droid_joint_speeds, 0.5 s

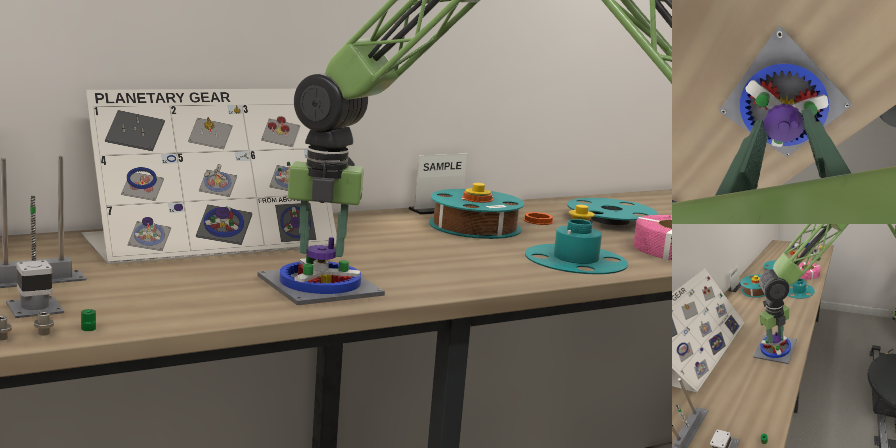R joints -5 41 94 0 44 66, 904 80 55, 1 0 -100, -87 -49 -1, 45. Torso joints 524. Base. Camera -38 1381 521, 56 -79 -25, -81 -59 6

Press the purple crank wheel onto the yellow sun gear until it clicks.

[0.00, 0.01, 0.01, 0.00, -0.02, 0.00, 0.65, -0.001, 0.000, 0.000, 0.000]
